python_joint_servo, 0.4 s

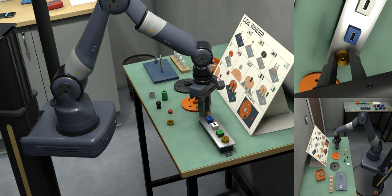R joints -6 39 86 0 55 -148, 523 51 50, 0 0 -100, -43 -90 0, 24. Torso joints 494. Base. Camera 694 -1389 968, -22 84 -50, 98 19 -10
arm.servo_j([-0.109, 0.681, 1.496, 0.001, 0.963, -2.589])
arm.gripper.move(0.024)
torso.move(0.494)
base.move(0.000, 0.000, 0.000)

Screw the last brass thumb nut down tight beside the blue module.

arm.servo_j([-0.110, 0.678, 1.500, -0.001, 0.959, -2.595])
arm.gripper.move(0.000)
